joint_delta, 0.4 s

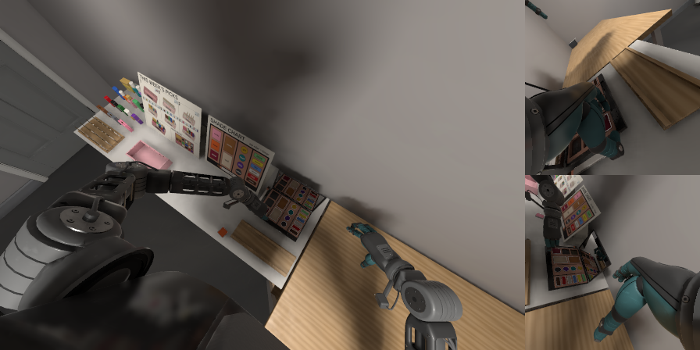R joints -17 43 -1 132 53 -68 -17, 379 -233 264, 0 1 -100, 70 71 1, 96, tips 15 -12 123, 21 106 124, 4 106 125, -13 107 122. L joints 15 47 -66 97 70 -37 -61, 307 130 27, 4 0 -100, 1 100 0, 27, tips 16 -18 106, 16 -76 108, 6 -43 74, -10 -40 66. Torso joints 718. Base. Head 35 69. Camera 206 32 896, 30 21 -93, 57 -82 0

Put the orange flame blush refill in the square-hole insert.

R500500500500500500500500t500500500i500500500r500500500 L413633475609527556420501t500499500i499500500m500500500r500500500 B500500500
